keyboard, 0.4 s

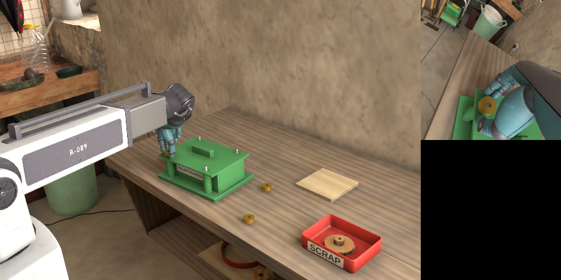R -177 640 1318, 0 100 0, -41 0 91, 38, tips 15 22 122, 24 73 123, 6 77 123, -8 31 78, -18 32 70. Base. Camera 743, -3 42 91, 100 7 0

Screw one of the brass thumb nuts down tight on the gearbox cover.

> d5 x1
